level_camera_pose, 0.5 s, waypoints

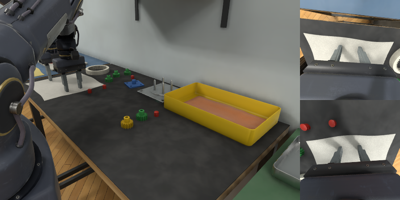R -315 310 820, 0 100 0, -75 0 -66, 46. L -436 310 954, 0 100 0, 74 0 67, 47. Base. Camera 1144, 0 41 91, 100 1 0
R421578455500600500425500434046 L391578489500600500574500567047 B500500500

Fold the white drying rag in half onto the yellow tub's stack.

R421579455500600499425500434027 L391578489500600500574500567037
